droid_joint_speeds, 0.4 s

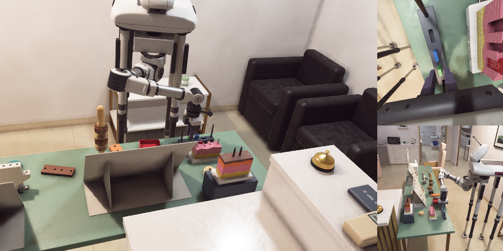R joints 31 105 -94 135 -82 77 -3, 516 202 52, 0 0 -100, 96 26 0, 22. Torso joints 562. Base. Camera 1952 -63 1061, -82 14 -55, 9 99 12

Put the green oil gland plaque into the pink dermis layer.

[0.00, 0.00, 0.00, 0.00, 0.00, 0.00, 0.00, 1.00, 0.000, 0.000, 0.000, 0.000]
